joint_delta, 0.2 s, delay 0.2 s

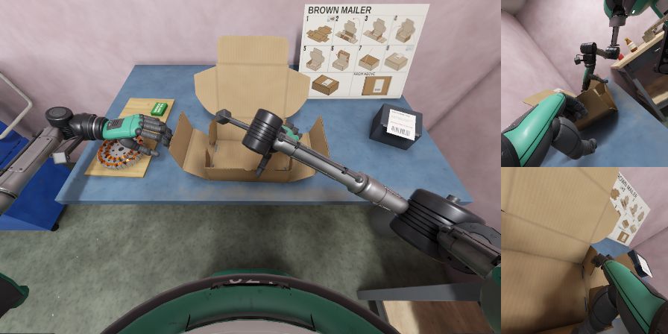R joints 42 23 -60 112 6 -110 87, 448 -61 885, 0 0 -100, 86 -52 0, 96, tips 15 -37 105, 21 130 107, 4 130 109, -13 131 104, -30 124 84. L joints 27 48 -21 73 126 -85 -92, 459 251 900, 3 -60 -80, -6 79 -60, 47, tips 15 -15 124, 21 -77 125, 4 -78 125, -12 -78 122, -27 -80 109. Torso joints 292. Base. Head 0 52. Camera 107 0 1334, 55 0 -83, 0 -100 0

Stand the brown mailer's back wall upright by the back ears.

R500500499499498501501500t500501501i499500501m501499501r500501501l500501499 L664519424583364476676490t500494500i500504500m501503500r500505500l500505500 B500500500
